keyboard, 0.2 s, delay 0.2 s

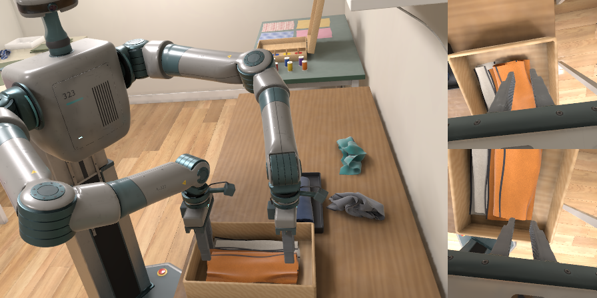R -147 792 839, 0 100 0, -17 0 -99, 32. L 68 793 802, 0 100 0, -17 0 -99, 32. Base. Camera 895, -7 50 86, 99 13 0

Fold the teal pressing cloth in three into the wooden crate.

R> d2 r13 w14 L> d3 r13 w14
